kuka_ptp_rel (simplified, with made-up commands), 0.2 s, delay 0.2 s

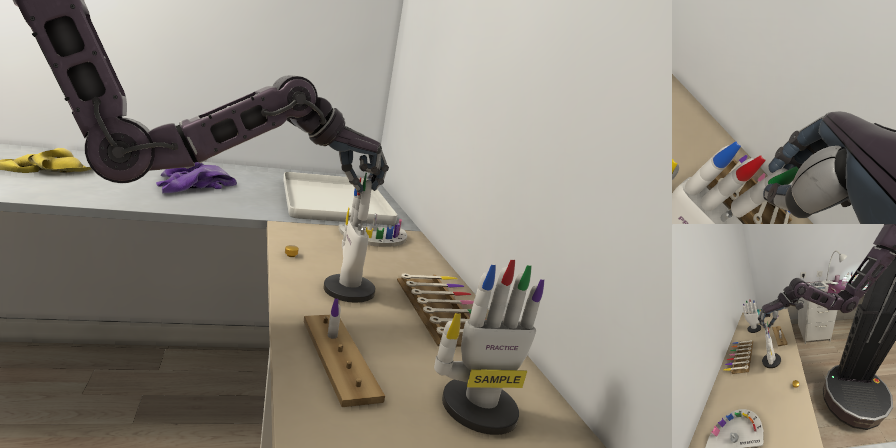R joints -1 19 67 101 6 -63 2, 244 -642 216, 10 -29 -95, 38 -87 30, 10, tips 13 29 104, 20 50 105, 5 52 105, -9 36 47, -18 35 43. Torso joints 814. Base. Camera -592 -642 424, 94 5 -33, 9 -99 12

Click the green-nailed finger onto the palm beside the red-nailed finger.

PTP_REL {A1 -0.11, A2 -0.31, A3 -0.02, A4 -0.54, A5 -0.04, A6 0.87, A7 -0.01}
GRIP(0.0)
